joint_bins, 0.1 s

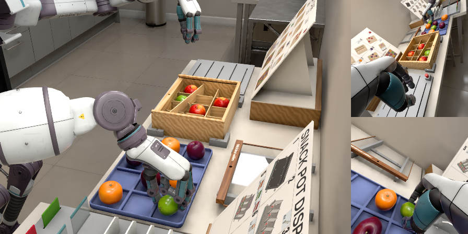R joints 123 51 -86 88 62 -64 47, 922 -314 839, 0 0 -100, 100 -8 0, 23, tips 22 27 153, 22 87 155, 8 54 81. L joints 99 69 -40 96 96 -79 -22, 745 436 960, 0 0 -100, -71 71 0, 16, tips 22 -40 153, 34 -76 155, 9 -76 154. Torso joints 270. Base. Camera 1154 -966 1459, -27 82 -50, 95 31 -1

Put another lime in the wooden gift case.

131 128 126 128 130 128 128 17 128 128 128 128 128 128 128 129 127 127 128 128 128 128 129 128 33 128 128 128 128 128 128 128 128 128 129 128 128 128
